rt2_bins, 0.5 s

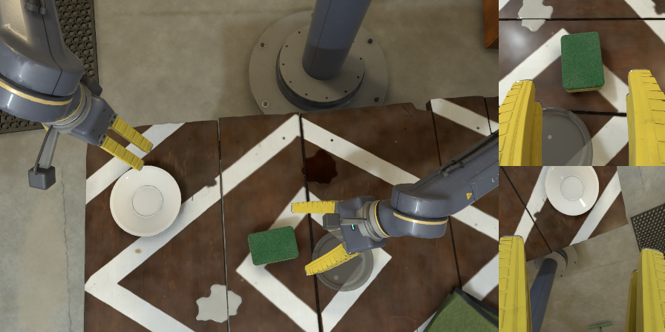R 721 -207 1027, 0 0 -100, 4 -100 0, 110. L 697 155 812, 41 -56 -72, -80 -60 0, 94. Camera 808 87 1722, -21 -10 -97, -43 90 0

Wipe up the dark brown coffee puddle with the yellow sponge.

0 128 128 128 128 128 128 0 129 127 126 128 128 128 44
